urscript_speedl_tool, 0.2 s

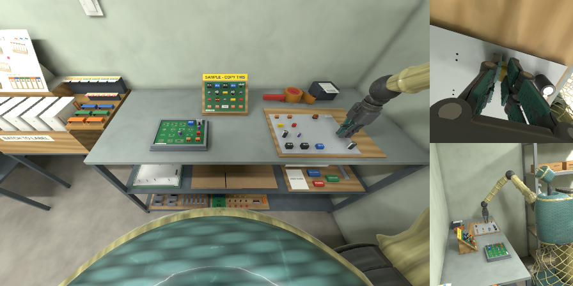R 619 510 501, 1 100 0, -1 0 -100, 11. Base. Camera 554, 0 76 65, 100 0 0

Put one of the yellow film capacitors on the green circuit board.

speedl(in_tool([0.000, 0.000, -0.045, 0.00, 0.00, 0.00]), a=5)
rq_move(254)
set_base([0.000, 0.000, 0.00])
